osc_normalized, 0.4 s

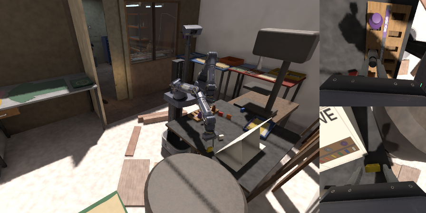R 713 -408 853, 24 -6 -97, -25 -97 0, 59. L 361 -31 907, 0 0 -100, -100 0 0, 20. Base. Camera 1235 -1257 1759, -70 50 -51, 58 82 0

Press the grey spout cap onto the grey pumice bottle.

[0.005, -0.002, -0.080, 0.000, 0.000, 0.000, -0.07, 0.002, -0.001, -0.049, 0.000, 0.000, 0.000, 1.00, 0.000, 0.000, 0.000]
